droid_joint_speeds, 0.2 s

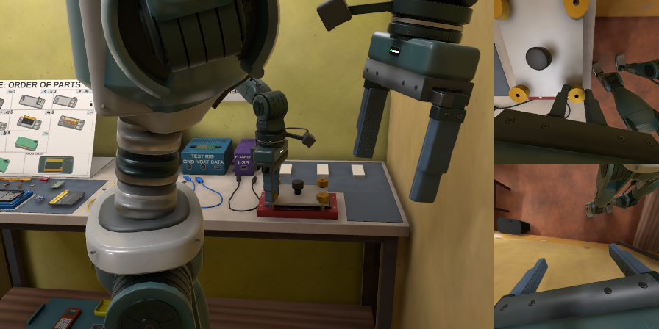R joints 12 133 -15 141 127 -68 28, 223 -331 337, -17 2 -98, -1 100 2, 110. L joints 45 74 -91 128 49 -65 -148, 254 288 55, 0 0 -100, -53 -85 0, 27. Torso joints 504. Base. Camera 1 -751 500, 18 93 -33, 98 -20 -3

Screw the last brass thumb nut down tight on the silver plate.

[0.00, 0.00, 0.00, 0.00, 0.00, 0.00, 0.00, 0.00, -0.07, 0.00, 0.08, 0.00, 0.00, -0.02, 0.61, 0.62, 0.000, 0.000, 0.000, 0.00]
